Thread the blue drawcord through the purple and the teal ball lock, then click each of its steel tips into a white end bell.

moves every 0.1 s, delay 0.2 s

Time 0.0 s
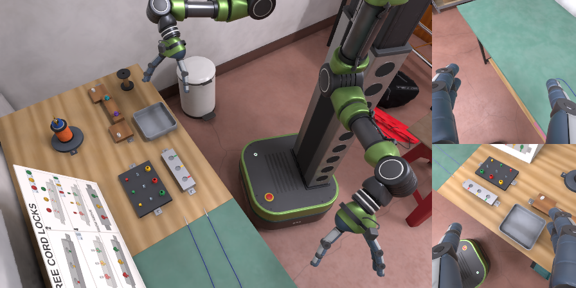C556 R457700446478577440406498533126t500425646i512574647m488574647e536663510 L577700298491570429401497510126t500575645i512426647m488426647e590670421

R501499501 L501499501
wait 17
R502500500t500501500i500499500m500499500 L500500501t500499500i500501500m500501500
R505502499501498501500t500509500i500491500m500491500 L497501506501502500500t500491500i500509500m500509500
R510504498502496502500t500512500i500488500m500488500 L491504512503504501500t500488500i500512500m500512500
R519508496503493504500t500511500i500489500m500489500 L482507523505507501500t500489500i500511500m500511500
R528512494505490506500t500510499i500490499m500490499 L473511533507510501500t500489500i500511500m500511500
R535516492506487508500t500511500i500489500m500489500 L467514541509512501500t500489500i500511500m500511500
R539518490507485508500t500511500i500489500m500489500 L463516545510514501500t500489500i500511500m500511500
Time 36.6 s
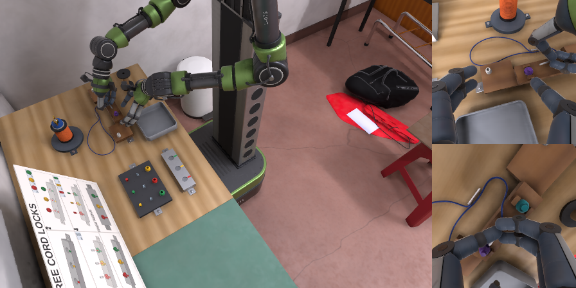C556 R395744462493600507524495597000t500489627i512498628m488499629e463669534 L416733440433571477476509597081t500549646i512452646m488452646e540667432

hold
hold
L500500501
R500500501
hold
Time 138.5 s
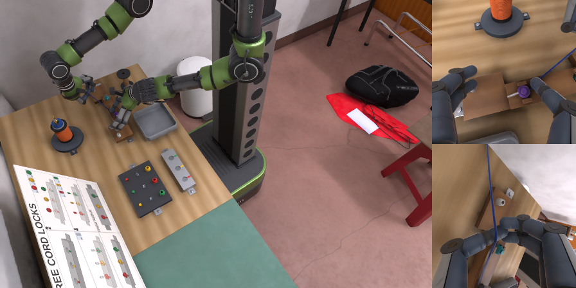C556 R373740476524575562527434570000t500497629i512503630m488502631e429659505 L403742441434570475474510596080t500549645i512452646m488452646e522663433

R479500513498504500500 Lt500500501
R479500515
R478500515
R478500515 Lt500501500
R478500515
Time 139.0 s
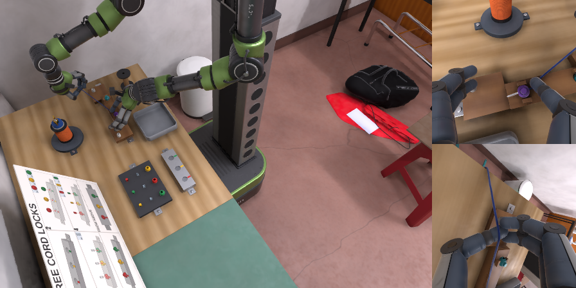C556 R364740481528576558530436570000t500497629i512503630m488502631e422657505 L403742442434570475474510596080t500549646i512452646m488452646e522663433

R479500515
R479500515
R479500515
R478500515
R479500515
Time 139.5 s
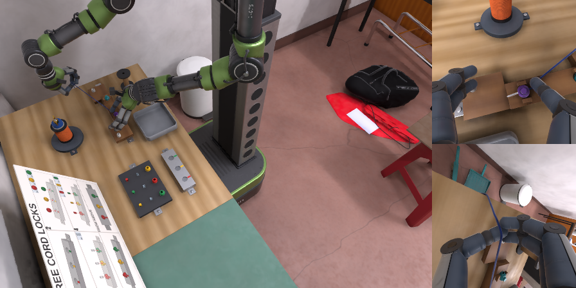C556 R354741487528576558530436570000t500497629i512503630m488502631e415654504 L403742442434570475474510596080t500549646i512452646m488452646e522663433

R480500514
R481500513
R483499512
R484498512
R486498511
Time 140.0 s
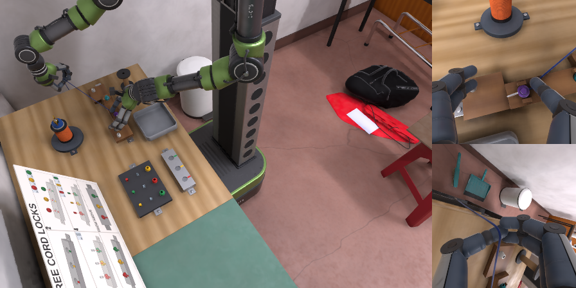C556 R345741494528576558530436570000t500497629i512503630m488502631e407650504 L403742442434570475474510596080t500549646i512452646m488452646e522663433

R486497510
R487498509 Lt500502499
R488498509
R488497509
R488497510
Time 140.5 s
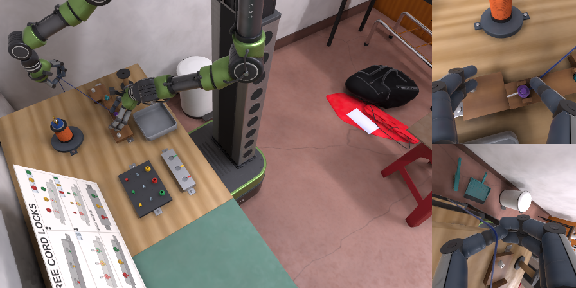C556 R339741497528576558530436570000t500497629i512503630m488502631e401646504 L403742442434570475474510596080t500549645i512452646m488452646e522663433

R488497510
R488497509
R487497509
R488497509 Lt500501501
R488496509
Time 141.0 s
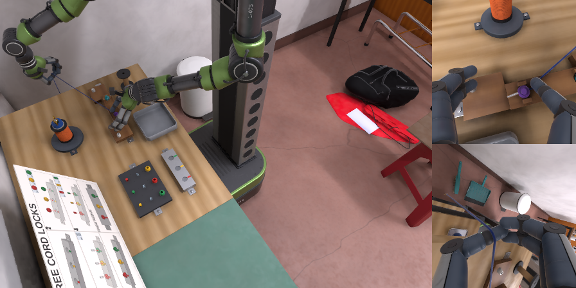C556 R334740501528576558530435570000t500497629i512503630m488502631e394642504 L403742442434570474474511596080t500549645i512452646m488452646e522663433

R490495508
R493491505
R497487503
R502481500
R507475497
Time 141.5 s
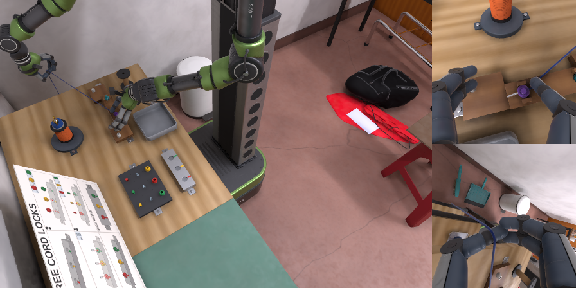C556 R329737504528577558530436570000t500497629i512503630m488502631e390638505 L403742442434570475474510596080t500549646i512452646m488452646e522663433

R510471495 Lt500502500
R513468493500500500500
R514467493
R515465492
R515465492
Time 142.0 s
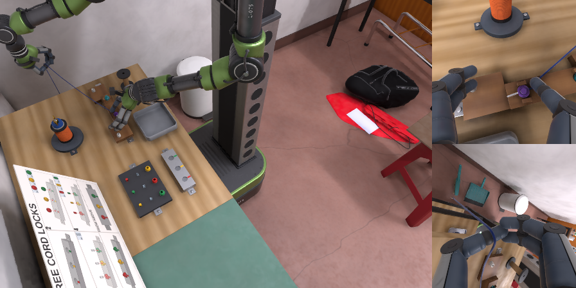C556 R333726502528577557531436571000t500497629i512503630m488502631e402648507 L403742442434570475474510596080t500549646i512452646m488452646e522663433

R515465491
R515465491
R515465491
R516466490
R516466490
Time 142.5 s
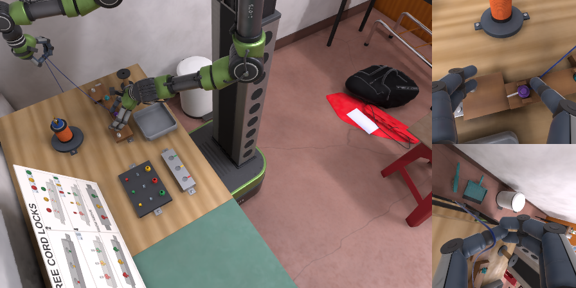C556 R339712498527577558530436571000t500497629i512503630m488502631e410652508 L403742442434570475474510596080t500549646i512452646m488452646e522663433

R517468489
R517469489
R517473487
R516476486
R515482485
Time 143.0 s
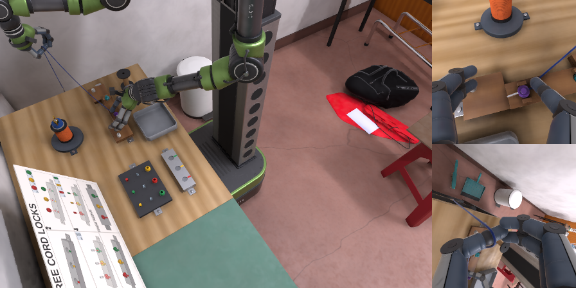C556 R346698493527577558530436571000t500497629i512503630m488502631e414654507 L403742442434570475474510596080t500549646i512452646m488452646e522663433

R515487484
R514491482
R513494482
R509497487 Lt500502499
hold
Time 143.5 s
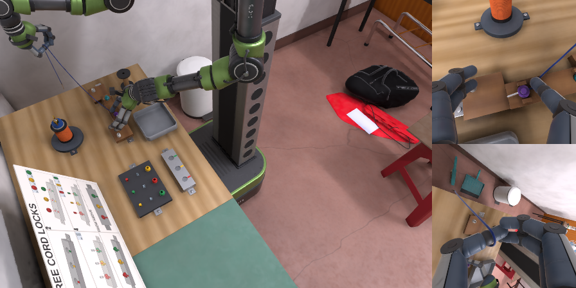C556 R351693487528577558530436571000t500497629i512503630m488502631e417655505 L403742442434570475474510596080t500549646i512452646m488452646e522663433

R502499498
hold
R501499500
hold
R503499497 Lt500502501
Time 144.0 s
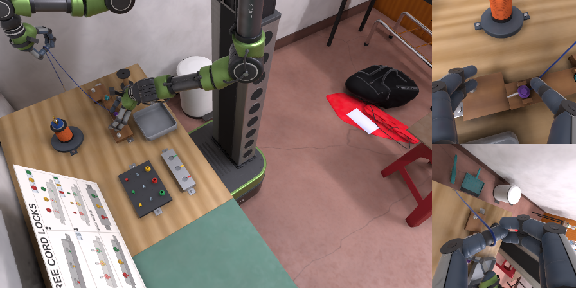C556 R352693485528577558530436570000t500497629i512503630m488502631e417655505 L403742441434570474474511596081t500549645i512452646m488452646e522663433

R507498491
R510497486 Lt500501501
R510497485
R509497487
R507498491
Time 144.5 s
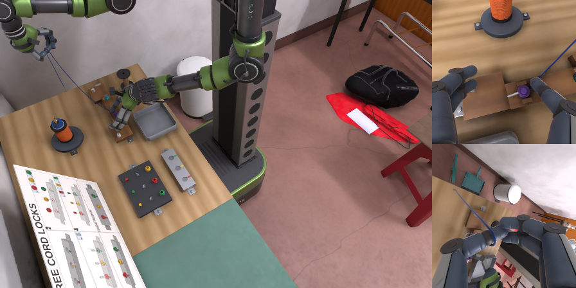C556 R354692481528577558530436570000t500497629i512503630m488502631e418655504 L403742442434570475474510596080t500549646i512452646m488452646e522663433

R505498494
hold
hold
hold
hold
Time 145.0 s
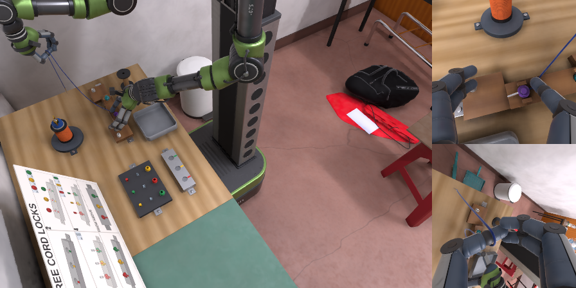C556 R356692478528577558530436570000t500497629i512503630m488502631e418655503 L403742442434570475474510596080t500549646i512452646m488452646e522663433

hold
hold
hold
hold
hold
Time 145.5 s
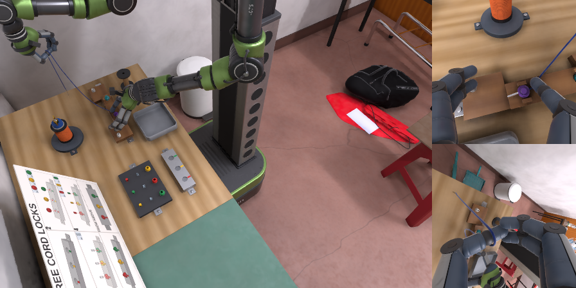C556 R356692478528577558530436570000t500497629i512503630m488502631e418655503 L403742442434570475474510596080t500549646i512452646m488452646e522663433

hold
Lt500501499
hold
hold
Lt500501500
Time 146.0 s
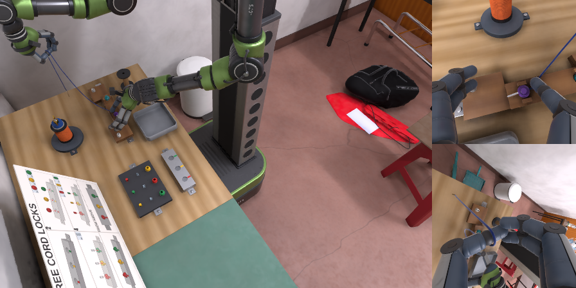C556 R356692478528577558530436570000t500497629i512503630m488502631e418655503 L403742442434570475474510596080t500549645i512452646m488452646e522663433

hold
hold
hold
hold
Lt500501501
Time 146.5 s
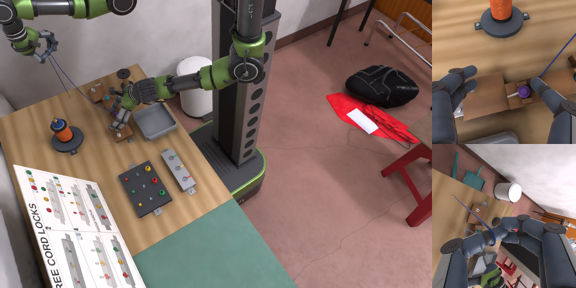C556 R356692478528577558530436570000t500497629i512503630m488502631e418655503 L403742441434570475474511596081t500549645i512452646m488452646e522663433

hold
hold
hold
hold
hold
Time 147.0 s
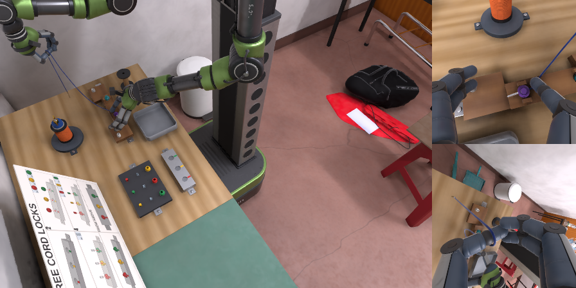C556 R356692478528577558530436570000t500497629i512503630m488502631e418655503 L403742442434570475474510596080t500549646i512452646m488452646e522663433

hold
hold
hold
hold
hold
hold
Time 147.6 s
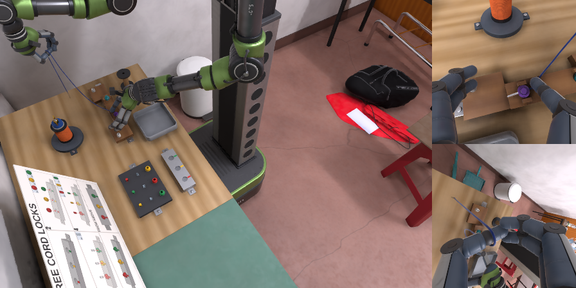C556 R356692478528577558530436570000t500497629i512503630m488502631e418655503 L403742442434570475474510596080t500549646i512452646m488452646e522663433

Lt500501499
hold
hold
Lt500501500
hold
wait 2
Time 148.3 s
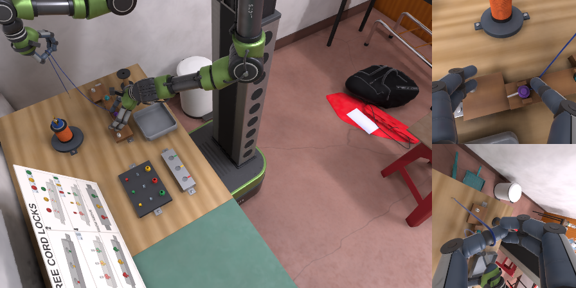C556 R356692478528577558530436570000t500497629i512503630m488502631e418655503 L403742442434570475474510596080t500549645i512452646m488452646e522663433

hold
R501500499
R502500498
R504499495499500501500 Lt500501501
R506498492498500501500
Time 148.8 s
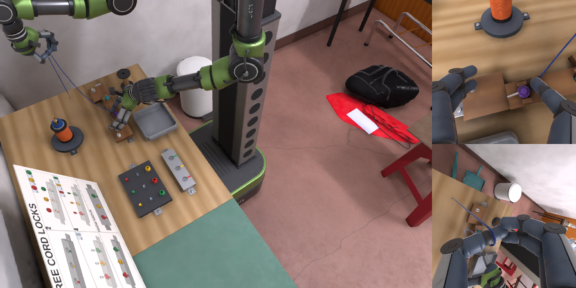C556 R356692478528577558530436570000t500497629i512503630m488502631e418655503 L403742442434570475474510596080t500549645i512452646m488452646e522663433

R508498488498500501500
R509499485497500501500 Lt500501500
R511499482497500502500
R512498479496500502500
R515498475496500502500
